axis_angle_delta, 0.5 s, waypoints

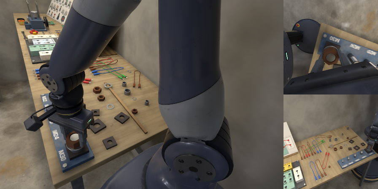R 330 142 72, 1 0 -100, 86 51 0, 46. Base. Camera 14 225 483, 55 -59 -59, -65 -75 15

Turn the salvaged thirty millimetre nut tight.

rotation: 0.02 0.00 -1.00 61.9; gripper: 3.6
base: 0.0 0.0 0.0
